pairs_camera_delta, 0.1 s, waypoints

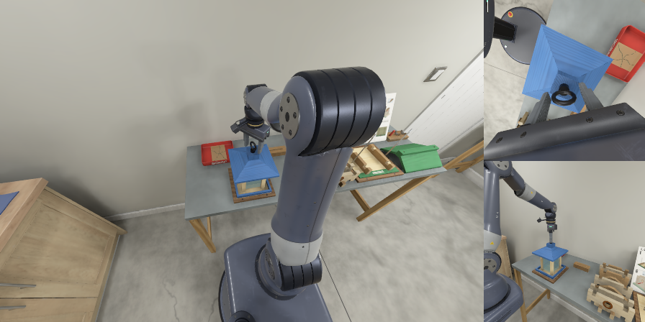R 47 -60 679, 0 64 77, -78 -48 40, 58. Base. Head -12 50. Camera 756, 0 -64 -77

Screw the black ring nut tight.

position x=+0 y=+0 z=+0 rotation rx=-0.4 ry=-25.2 rz=-30.2 grip=-38 | base forward=+0 left=+0 turn_left=+0.0 | head pan=-0.7 tilt=-0.9
